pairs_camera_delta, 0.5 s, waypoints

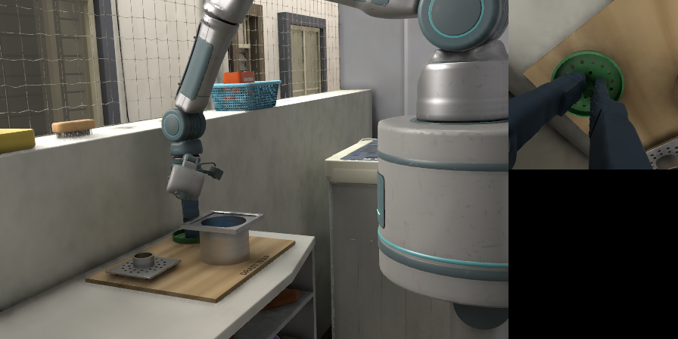R -142 145 1306, 6 99 12, 21 10 -97, 12. Camera 1232, -4 -98 -17

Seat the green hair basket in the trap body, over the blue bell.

position x=-1 y=-27 z=-6 grip=-12
